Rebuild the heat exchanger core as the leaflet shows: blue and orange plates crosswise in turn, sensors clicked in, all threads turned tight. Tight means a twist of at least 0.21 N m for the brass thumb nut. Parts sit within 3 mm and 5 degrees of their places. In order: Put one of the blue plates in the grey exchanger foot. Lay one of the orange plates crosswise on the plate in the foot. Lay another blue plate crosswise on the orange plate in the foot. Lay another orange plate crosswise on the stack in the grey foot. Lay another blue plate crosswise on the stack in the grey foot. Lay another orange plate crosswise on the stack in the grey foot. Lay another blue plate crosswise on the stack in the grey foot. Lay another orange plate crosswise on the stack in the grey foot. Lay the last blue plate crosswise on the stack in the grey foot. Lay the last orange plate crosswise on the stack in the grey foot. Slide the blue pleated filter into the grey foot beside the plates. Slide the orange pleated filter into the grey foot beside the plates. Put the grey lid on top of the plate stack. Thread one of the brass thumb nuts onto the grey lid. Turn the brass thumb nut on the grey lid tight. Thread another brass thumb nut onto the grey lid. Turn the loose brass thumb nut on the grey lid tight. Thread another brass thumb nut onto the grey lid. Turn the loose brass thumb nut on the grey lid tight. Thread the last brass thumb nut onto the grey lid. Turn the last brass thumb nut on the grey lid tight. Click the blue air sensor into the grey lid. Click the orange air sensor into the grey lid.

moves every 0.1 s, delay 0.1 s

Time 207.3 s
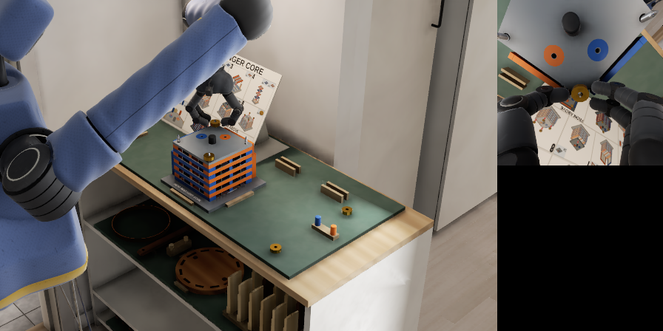C531 R478770753500600500400500504033t500471658i515527660m485527660e498644651

R498498500500448500500
R498498500500447499500
R498499501500447500500e485483503
R499499501500447500500
R499498501500447500500
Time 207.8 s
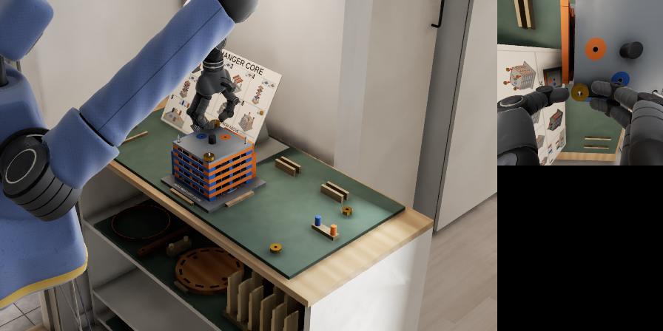C531 R478770753500600500439500420033t500471658i515527660m485527660e489634653

R498498500500447500500e482484504
R498499500501447500500
R499498500501446500500
R498499500500447500500e479485507
R498499500500447500500
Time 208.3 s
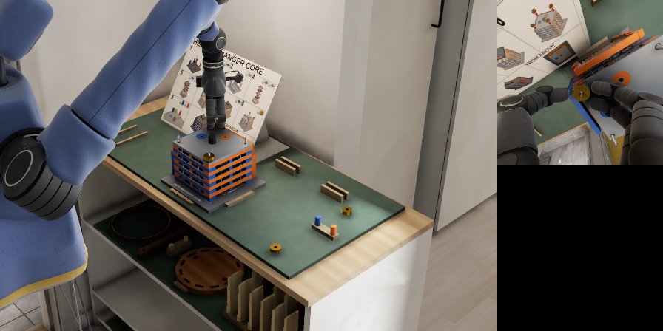C531 R478770753500600500532500405033t500471658i515527660m485527660e478625655

R498499500500447499500
R499499500500447500500e478487508
R499498500500447500500
R499498500500445500500
R499499500500445500500
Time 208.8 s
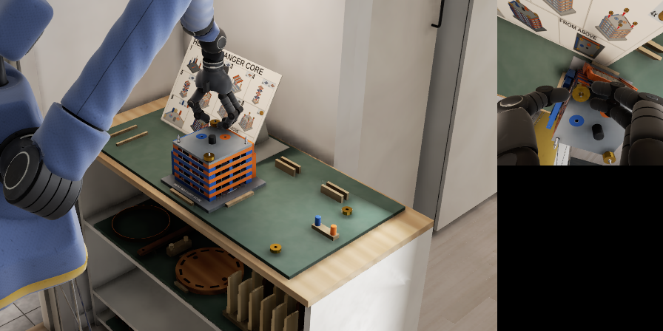C531 R477770753500600500596500473033t500471658i515527660m485527660e465617659

R499499500500445500500e475491511
R499500500500450500500
R499500500500470500500
R500500500500489500500
R500499500
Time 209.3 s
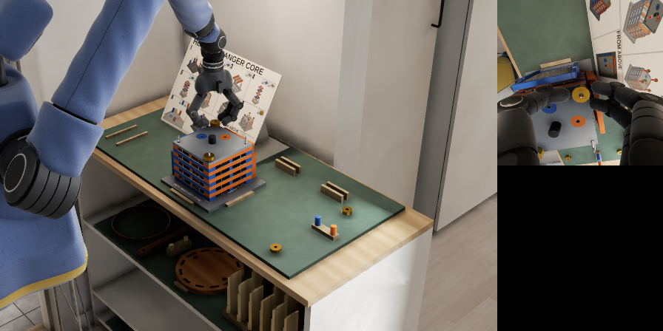C531 R477770753500600500588500548033t500471658i515527660m485527660e456614663

hold
hold
Rt500501500i500499500m500499500
R498499500500501500500t500505500i500495500m500495500
R498499500500503500500e511505498
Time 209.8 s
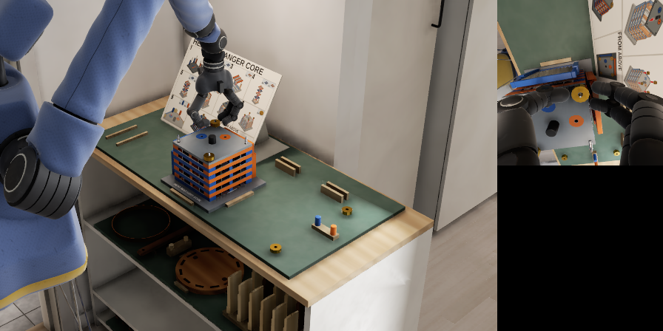C531 R478770753500600500588500548031t500473658i515526660m485526660e456614663

R499499500500503500500t500504500i500495500m500495500e515507496
R500499500500503500500t500503500i500495500m500495500e515507496
R499500500500503499500t500498500i500495500m500495500e514507497
R498499501500505499500i500495500m500495500e516508497
R499500500500511500500t500499500i500499500m500499500e521511495
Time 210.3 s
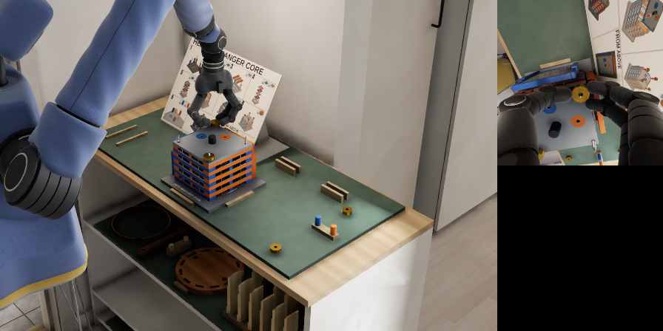C531 R478770753500600500592500540022t500474658i515519660m485519661e463616660

R498500500500519500500t500504498i500498498m500497498
R498500500500533500500t500509497i500495497m500494497
R497499500500547500500t500511496i500492496m500492496
R498499500500554500500t500509496
R498499500500555500500t500509496i500490495m500490495
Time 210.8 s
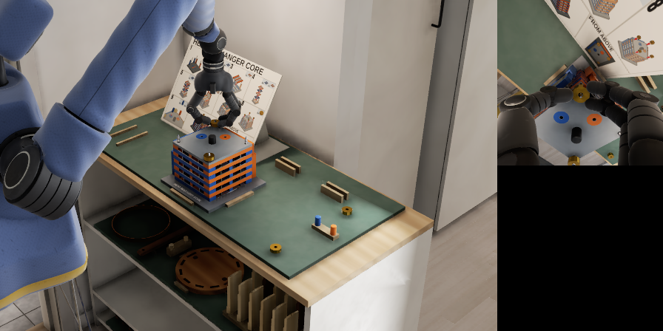C531 R478770753500600500595500468019t500478658i515519660m485519660e475623656

R498499500500554500500
R498499500500554500500e522518496
R498499500500554500500
R497499501500553500500
R497499501500552500500e519519498
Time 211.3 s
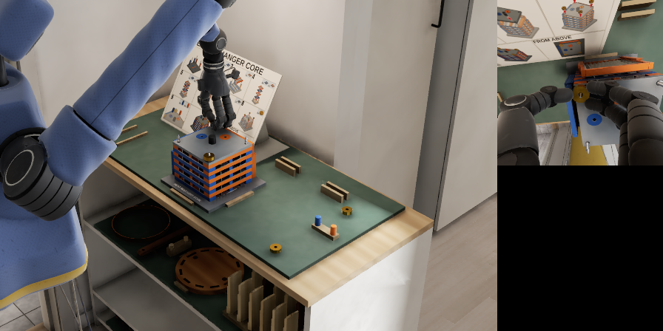C531 R478770753500600501527500404019t500478658i515519660m485518660e487632653

R497499500500552500500
R497499500500552500500
R497499501500552500500e517520499
R497499501500552501500
R497499501500552501500e515519500
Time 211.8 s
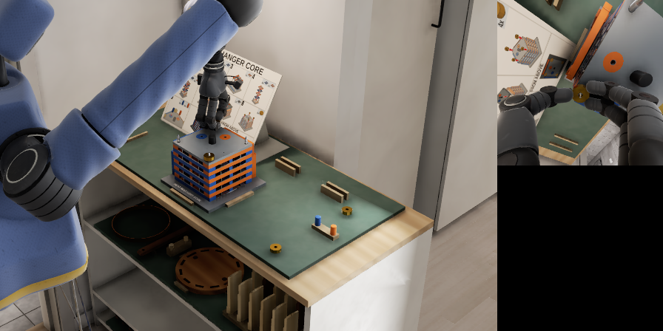C531 R478770753500600501446501416019t500477658i515519660m485518660e496641651

R498499501500550500500
R497499501500547500500
R498499501500545500500e507511501
R498499501500547500500
R498499501500550500500e508513501
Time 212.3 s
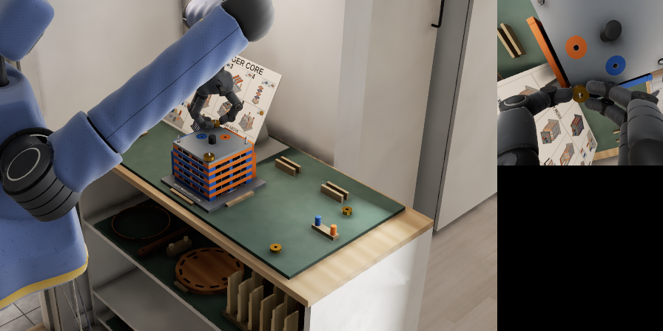C531 R478770753501600500401501488019t500477658i515518660m485518660e501648651

R498499501501552501500
R498499501500553500500
R498499501500553500500e511520502
R498499502500553500500
R498499501501551500500e509517500
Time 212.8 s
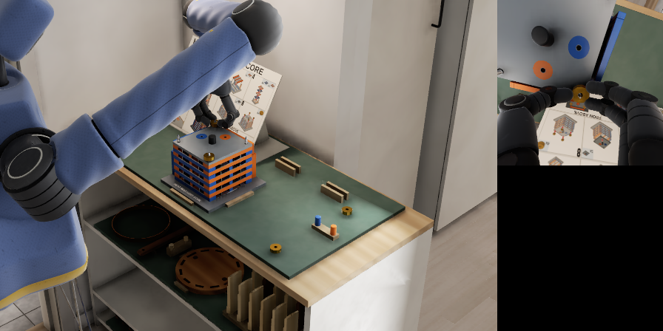C531 R477770753500600500432500573018t500477658i515517660m485519661e506657651

R499499502501550500500
R501499502500551500500i500495497
R502499502500551500500i500497498m500487494e508516501
R502500502500542500500
R503499501501522500500i500502500
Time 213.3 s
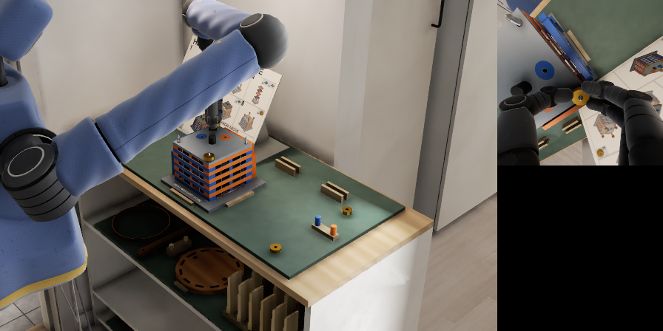C531 R476770753500600500514500599015t500478657i515509657m485521661e510664652

hold
hold
R503499500500521500500i500504502m500485493
R503499500500539500500t500514493i500501500m500481490e505510499
R503499500500532500500t500516492i500499500m500479488
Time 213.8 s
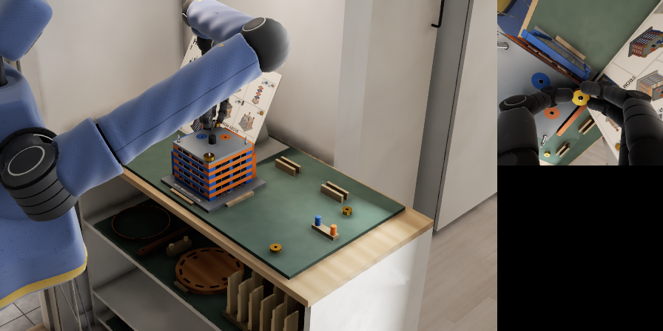C531 R476770754500600500541500591015t500478658i515509656m485521661e511666652

R503500499500514500500t500518491i500498501m500477488
Rm500477487
Ri500499502m500476487
Rt500514493m500480490
Rt500506498i500500501m500492497e501498497
R503500498t500499500i500501500m500501500e499493496
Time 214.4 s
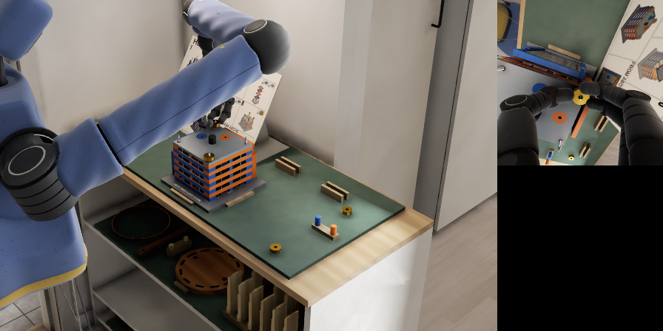C531 R477770754500600500552500586014t500479658i515508656m485521662e511666652

R503499498t500498500i500502500m500502500e497490496
R503498498t500497500i500504500m500503500e496488496
R503492498t500496499i500506500m500504499e493481495
R503484498t500489500i500518502m500510498e493480493
R505477492501496500500t500493500i500522503m500507498e497482487
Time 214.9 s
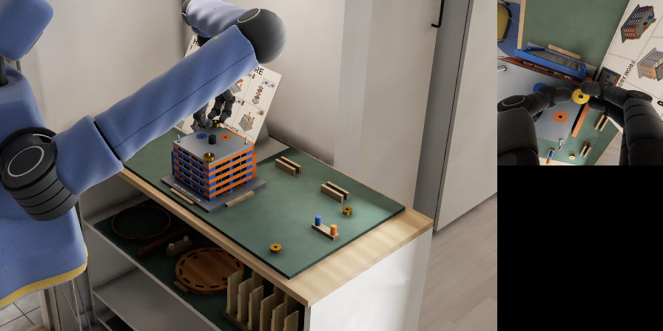C531 R477767753501600500552500585026t500473658i515514656m485527661e507658650

R505476485501489500500i500516504m500503499
R510483469500477500500i500507502
R516492454499466500500e510487455
R521498444499460500500i500500501e512489446
R521499442499457500500e511489442
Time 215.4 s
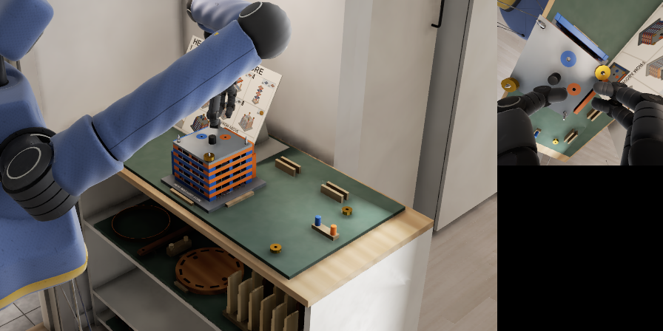C531 R485761735501600501509499600039t500468658i515530660m485530660e511650630

R521500442499457500500e510492442
R521499442499456500500e507492442
R521499441499456500500e504494441
R521499441499456500500e502496440
R520499442499457500500e499497442
